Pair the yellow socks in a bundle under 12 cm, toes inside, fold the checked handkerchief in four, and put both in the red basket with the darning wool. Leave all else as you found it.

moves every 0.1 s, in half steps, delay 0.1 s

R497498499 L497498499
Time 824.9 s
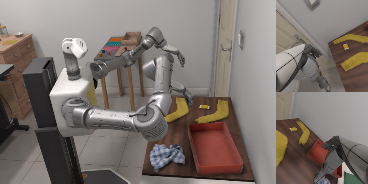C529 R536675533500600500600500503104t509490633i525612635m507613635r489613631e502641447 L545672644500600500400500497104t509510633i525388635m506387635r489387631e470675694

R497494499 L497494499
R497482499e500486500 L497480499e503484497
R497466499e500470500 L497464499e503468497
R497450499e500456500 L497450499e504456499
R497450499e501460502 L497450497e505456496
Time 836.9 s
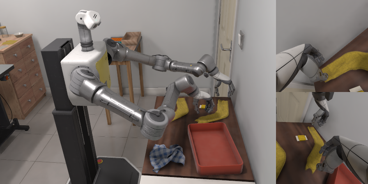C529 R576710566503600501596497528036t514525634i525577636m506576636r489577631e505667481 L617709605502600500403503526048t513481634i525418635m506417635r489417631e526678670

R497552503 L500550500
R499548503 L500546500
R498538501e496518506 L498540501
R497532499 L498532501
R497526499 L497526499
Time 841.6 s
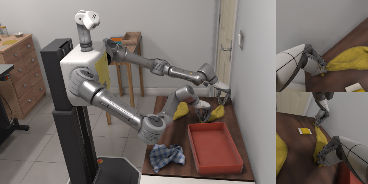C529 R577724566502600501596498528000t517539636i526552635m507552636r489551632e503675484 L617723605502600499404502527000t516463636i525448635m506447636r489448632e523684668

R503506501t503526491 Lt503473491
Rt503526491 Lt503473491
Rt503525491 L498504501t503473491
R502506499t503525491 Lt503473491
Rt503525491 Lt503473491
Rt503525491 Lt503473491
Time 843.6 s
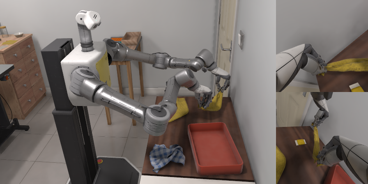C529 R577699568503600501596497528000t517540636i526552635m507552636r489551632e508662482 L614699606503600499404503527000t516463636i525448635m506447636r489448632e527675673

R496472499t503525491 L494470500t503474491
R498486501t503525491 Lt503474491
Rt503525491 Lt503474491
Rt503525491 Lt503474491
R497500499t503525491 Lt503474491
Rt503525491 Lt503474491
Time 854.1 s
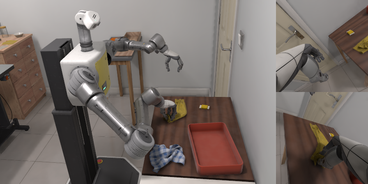C529 R530724576506600503584493554000t517538635i525552635m503551634r489550631e489686473 L550692674500600500401500515052t513483634i525416635m507415635r489415631e459661736

R499504498t505536483
R505494502t505536483
R513482506t505536483
R521466511t505536483
R524454515t505536483
R522456513t505536483e533466514
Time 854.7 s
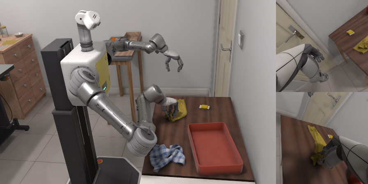C529 R533719577506600503584493554000t517539635i525552635m503551634r489550631e492684475 L550692674500600500401500515052t513483634i525416635m507415635r489415631e459661736

R515466512t505536483
R506480506t504536483
Rt504536483
R499498498t504536483
Rt504536483
Rt504536483
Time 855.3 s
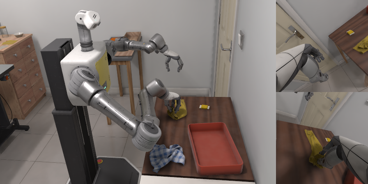C529 R537714579506600503584493553000t517539635i525552635m503551634r489550631e497679477 L550692674500600500401500515052t513483634i525416635m507415635r489415631e459661736

Rt504536483
R503498501499500503500t504536483
R511494507496500508500t504536483
R525490516490500514500t504536483
R542488527485500523500t504536483
R553494534484500525500t504536483
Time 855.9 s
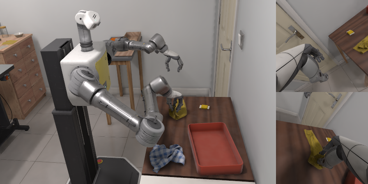C529 R540713582499600499584502554000t517539635i525552635m503551634r489550631e501676480 L549692674500600500401500515052t513483634i525416635m507415635r489415631e459661736

R555504535485500524500t504536483
R550516531489500521500t504536483
R544524527491500516500t504536483
R530528519493500509500t504536483
R516528509t504536483
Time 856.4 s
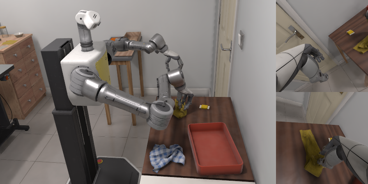C529 R552716590479597487582525552000t517539635i525552635m503551634r489550631e513667497 L550692674500600500401500515052t513483634i525416635m507415635r489415631e459661736

R504520501498500501500t504532485i495483492m503493496r500504501
Rt501515494i499499499m503505500r500511501
Rt499494499i500516501m503519502r500520501
Rt498486500i501521501m501524502r500520500
Rt497482501i499522500m501520500
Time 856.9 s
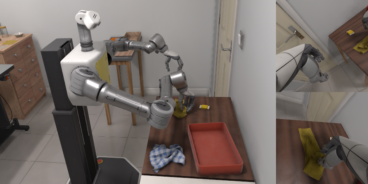C529 R554720590478596486581527552007t517539633i525561636m506563635r489565632e513668500 L550692674500600500401500515052t513483634i525416635m507415635r489415631e459661736

Rt498489501i499512499m500509499r500508499
Rt500497500i499504499m500501499
Ri500499500
R497490499t500499500i500501500m500501500r500502500
R495476498t499496500i500504500m500505500r500505500
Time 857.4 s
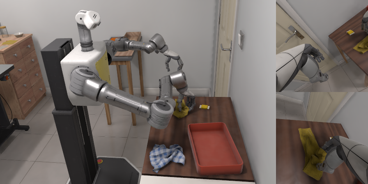C529 R554720590478596486581526552035t514525634i525576635m507576635r488576631e513668500 L550692674500600500401500515052t513483634i525416635m507415635r489415631e459661736

R489460493504500494500t499495500i500505500m500506500r500506500
R478450487510500486500m500504500
R472456480513500478500e482500449
R467472478518500472500
R467488478521500469500
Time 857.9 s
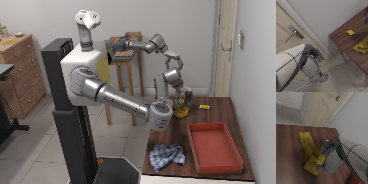C529 R550710588489599493584513553045t514520634i525581635m507582635r488582631e512666494 L550692674500600500401500515052t513483634i525416635m507415635r489415631e459661736

R465494479521500469500
R470494481518500472500
R476496485514500480500
R484498491509500488500
hold
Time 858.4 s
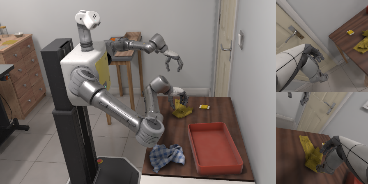C529 R544709584512599508584486553045t514520634i525581635m507582635r488582631e501677481 L549692674500600500401500515052t513483634i525416635m507415635r489415631e459661736

hold
hold
R511502507497500503500t500503500i500498500m500499500r500498500
R528506518495500508500t501505500i500495500m500495500r500495500
R552512532490500514500t501504500i500496500 L497498499
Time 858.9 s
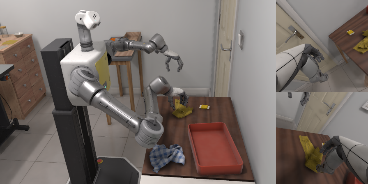C529 R545709585511599507584487553043t514522634i525580635m507581635r488581631e500678481 L549692674500600500401500515052t513483634i525416635m507415635r489415631e459661736

R568516541488500519500t500503500i500498500m500499500
R574518546488500519500t501511498i500494499m500498500
R568520541490500519500t500502500i500498500m500499500
R549524529492500513500t500498500i500501500e530476559
R532528518494502506500
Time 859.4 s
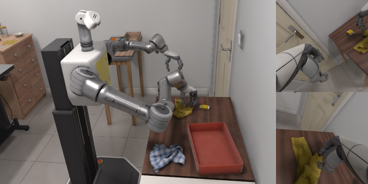C529 R562715595494600497584506554030t515529634i525574635m507577635r488578631e511670497 L550692674500600500401500515052t513483634i525416635m507415635r489415631e459661736

R515530507
R506532504500500500500
R503530501
R500526500t500501500i500499500m500499500r500498500
R499514498t501504500i500495500m500495500r500495500
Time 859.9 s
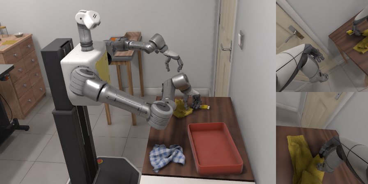C529 R565723597492600495584510553035t514525634i525577635m507577635r488577631e513671504 L549692674500600500401500515052t513483634i525416635m507415635r489415631e459661736

hold
R495502498i500496500m500495500r500495500
R494502496t500503500i500495500m500495500r500495500
R494502494i500495500m500495500r500495500
R494502494t500503500i500495500m500495500r500495500
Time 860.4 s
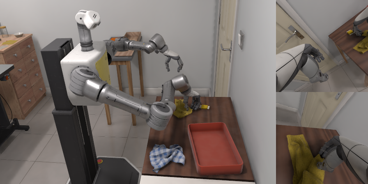C529 R565724597493600496584509553024t515530634i525571635m507569635r489570631e512672504 L549692674500600500401500515052t513483634i525416635m507415635r489415631e459661736

R492502495t501503500i500495500m500495500r500495500
R492502495t501503500i500495500m500495500r500495500
R492502495t501503500i500495500m500495500r500495500
R492502495t501503500i500494500m500495500r500495500
R492502495t501503501i500494500m500495500r500495500
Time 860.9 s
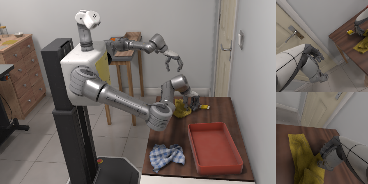C529 R564724597493600496584509553013t516534634i525564636m507561635r489562631e512672503 L549692674500600500401500515052t513483634i525416635m507415635r489415631e459661736

R494502494t501503501i500494500m500495500r500495500
R494502496t501504500i500494500m500495500r500495500
R494502496t501505500i500494500m500495500r500495500
R492504496t501506500i500493499m500495500r500495500
hold
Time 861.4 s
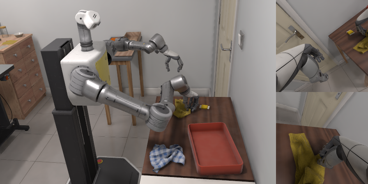C529 R563724596493600495584509553000t517539635i525556636m507554636r489554632e512673502 L549692674500600500401500515052t513483634i525416635m507415635r489415631e459661736

R495502498t501507500
Rt502513496i498493497m499494497
Rt503524491i496487495m499491496
R495502498t504533485i494482492m499488494
R492492495502500495500t504533485
R487480492507500489500t504533485
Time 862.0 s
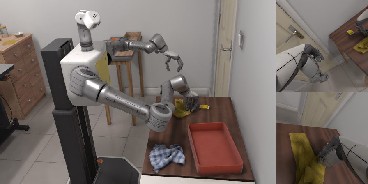C529 R563724596492600495584509553000t517540635i526553635m507553637r489552631e512673502 L549692674500600500401500515052t513483634i525416635m507415635r489415631e459661736

R480464486511500483500t504533486
R472456480513500478500t504533486
R458466473515500476500t504533486i493485493
R450480469515500477500t504533486e455534442
R454492472513500483500t504533486e459532451
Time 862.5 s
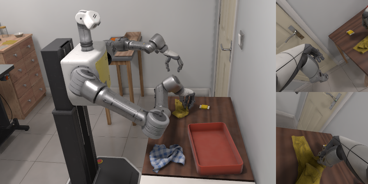C529 R558716592508600504584491553000t517541635i527551635m508553637r489552631e506677492 L549692674500600500401500515052t513483634i525416635m507415635r489415631e459661736

R465496479508500487500t504533485
R481498488504500492500t504533485
Rt504533485
Rt504533485
Rt504533485
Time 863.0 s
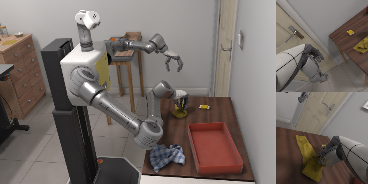C529 R551715588518598511583479552000t517541635i528551635m508553637r489552631e499682484 L550692674500600500401500515052t513483634i525416635m507415635r489415631e459661736

R497498497502500499500t504533485
R492504495503500497500t504533485
R484512491504500494500t504533485
R481516488505500492500t504533485
R483514487505500492500t504532486m498489494
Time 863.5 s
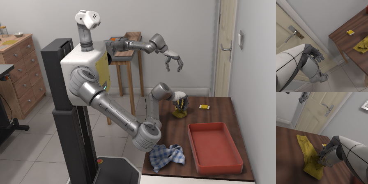C529 R550717588520597513582476552000t517541635i528551635m508554637r489552631e497685483 L550692674500600500401500515052t513483634i525416635m507415635r489415631e459661736

R487508492t502520491i495495497m499498497r500507501
R492504496500500500500t499497497i497513501m499515499r500518501
Rt497481499i498527501m499529501r500530502
R497500497499500503500t496476500i501528500m499524500r500521500
R494498496499500503500i499520500m499514499r500509498
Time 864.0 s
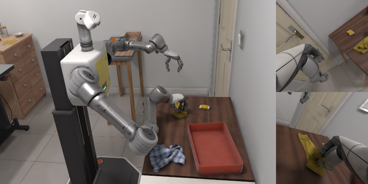C529 R548719586522596514582473551024t516532634i526570636m507574637r488575633e493688481 L550692674500600500401500515052t513483634i525416635m507415635r489415631e459661736

R494498496497500503500t499492500i499507499r500504498
R494498496t500499500
R495498498497500503500
R492500496498500505500
hold
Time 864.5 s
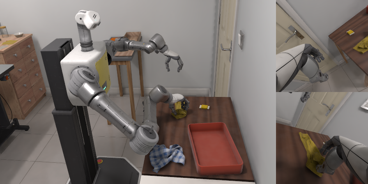C529 R547719586520597512582477552046t514520634i525582635m506582635r488582631e494687481 L550692674500600500401500515052t513483634i525416635m507415635r489415631e459661736

R494498496499500503500
R494498496497500503500
R494500496497500503500
R494500496499500503500
R494498496499500504500
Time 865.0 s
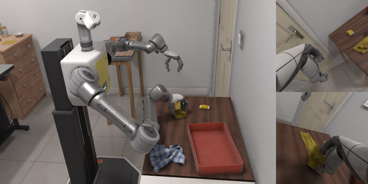C529 R546719585517598510583481552046t514520634i525582635m506582635r488582631e495685481 L550692674500600500401500515052t513483634i525416635m507415635r489415631e459661736

R494498496498500505500
hold
R495500498
R495500498499500503500
hold
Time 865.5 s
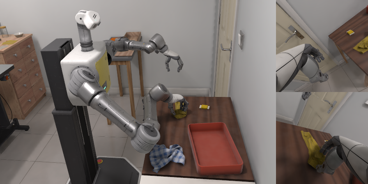C529 R545719584514599509583483553046t514520634i525582635m506582635r488582631e495684480 L550692674500600500401500515052t513483634i525416635m507415635r489415631e459661736

hold
hold
R500506500t500497500i500502500m500502500r500503500
R504514501
R503522501m500502500r500502500
R500522500t500502500i500499500m500498500r500498500
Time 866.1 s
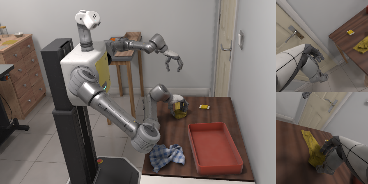C529 R545721584513599508584485553049t513518634i525583635m506583635r488584631e495685481 L549692674500600500401500515052t513483634i525416635m507415635r489415631e459661736

R498514501t501505500i500496500m500495500r500495500
R499508498
R502508499i500496500m500495500r500495500
R503508501i500496500m500495500r500495500
R504508501i500496500m500495500r500495500e501500502
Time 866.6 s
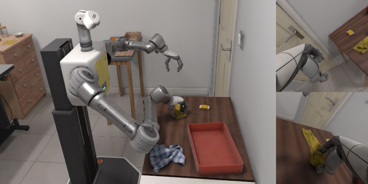C529 R545723585512599508584485553044t513518634i525579635m506578635r488579631e495686482 L549692674500600500401500515052t513483634i525416635m507415635r489415631e459661736

Rt501505500i500496500m500495500r500495500
R503508501i500496500m500495500r500495500
R503508501t501506500i500496500m500495500r500495500
R503508501i500496500m500495500r500495500
R504508501i500496500m500495500r500495500
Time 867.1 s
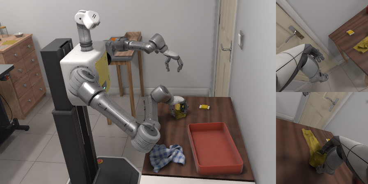C529 R546723585512599508584486553039t513518634i525574635m506571635r488571631e496685482 L549692674500600500401500515052t513483634i525416635m507415635r489415631e459661736

R504508501t501507500i500496500m500495500r500495500
R504508501t501507500i500496500m500494500r500495500
R503510501t501507500i500496500m500494500r500495500
R503510501t501508500i500496500m500494499r500495500
R503510501t501508500i500496500m500494499r500495500
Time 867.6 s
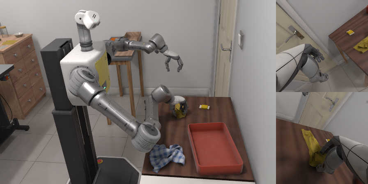C529 R547723586512599508584485553029t514521634i525568635m506564636r489564631e496685482 L549692674500600500401500515052t513483634i525416635m507415635r489415631e459661736

R505510502t501509500i500496501m500494500r500495500
Rt501509500i500496500m500495500r500495500
R502510499t502509500i500495500m500494500r500494500
R502510499t502509500i500494500m500494500r500494500
Rt502510499m500500499
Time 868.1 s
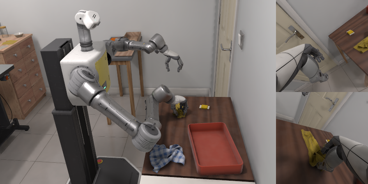C529 R548723586513599508583485553015t515528635i525561635m506558636r488556632e497685483 L549692674500600500401500515052t513483634i525416635m507415635r489415631e459661736

R499510498t501505499i500494500m500501499
R499510498i500493499
Rt501507499i499496499
R500510500t502516496i498494497m500497499
Rt503528491i497489494m500494497
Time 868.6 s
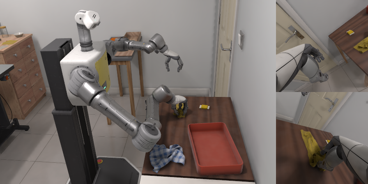C529 R548723587513599509583484553010t515530635i526555636m506557635r488552632e497685483 L549692674500600500401500515052t513483634i525416635m507415635r489415631e459661736

Rt505538485i496482491m499490496
Rt505539483i495481490m499490495
R499506496t505537483
R501494497t505537483i497479490
R502480499t505537483m500489495
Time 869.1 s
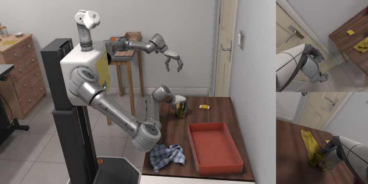C529 R549723587513599509583484553005t516536634i525556635m506557635r488552632e497685484 L549692674500600500401500515052t513483634i525416635m507415635r489415631e459661736

R503458503t505537483
R504442505498496501500t505537483
R506446506493488505500t505537483i496478490m498488495
R509460507489478510500t505538483e541428502
R509476507488472513500t505538483e540424505
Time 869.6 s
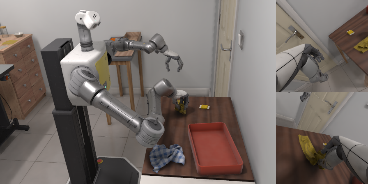C529 R550714588512599507582486556005t516536634i524556636m508557635r488552632e502678484 L549692674500600500401500515052t513483634i525416635m507415635r489415631e459661736

R508482505488470513500t505538483i495478490m498488494
R508484505486468514500t505538483m498487494
R506484506486468514500t505538483
R507486508488470513500t505539483
R506488506488472513500t505539483
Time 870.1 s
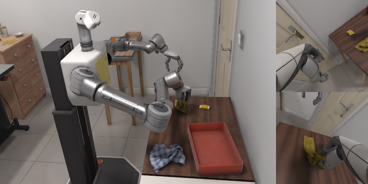C529 R552709589499600496565503576004t516535635i524555636m505556636r488552632e511660487 L550692674500600500401500515052t513483634i525416635m507415635r489415631e459661736

R504490505491478510500t505540482
R501490504494484506500t505540482i495478489
R500494500497492503500t505540482
Rt505540482
Rt505539482
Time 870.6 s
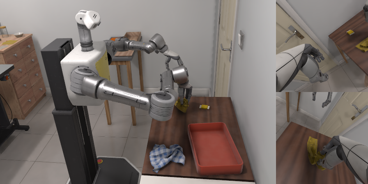C529 R553707591493599488550514586004t516536635i525555636m505556636r488552632e515651491 L550692674500600500401500515052t513483634i525416635m507415635r489415631e459661736

Rt505539482m501487494
Rt505539482
R497500503498496501500t505539482
R497502510496490501500t505540482
R494506519492482503500t505540482
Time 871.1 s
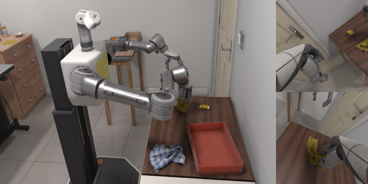C529 R553707591493599487549515586004t516536635i526555636m508556636r488552632e515651492 L549692674500600500401500515052t513483634i525416635m507415635r489415631e459661736

R493508528489474504500t505540482
R494508532487470505500t505540482
R493510534487470505500t505540482
R493516534487472505500t505540482
R491524535485474505500t505540482i494478489
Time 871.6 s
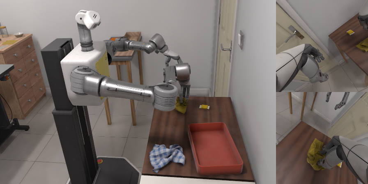C529 R552710598493597475527525593003t516536635i526555636m508556636r488552632e519647503 L550692674500600500401500515052t513483634i525416635m507415635r489415631e459661736

R491528535484476504500t505540482
R491532533485480501500t505540482
R494528524489486500500t505540482
R496522512494492500500t505539482
R498510505t503529489i497488495m498495496r500506500
